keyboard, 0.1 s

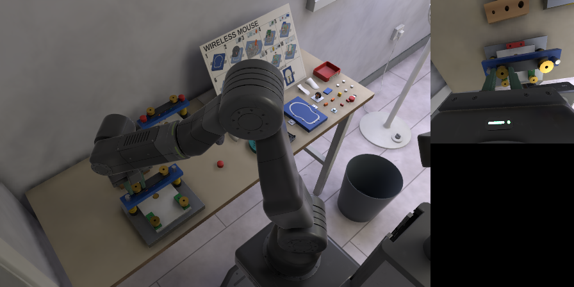R -241 816 516, 0 100 0, 83 0 56, 27. Base. Camera 945, -2 77 63, 100 2 0

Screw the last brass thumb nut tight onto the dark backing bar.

> e4 x26
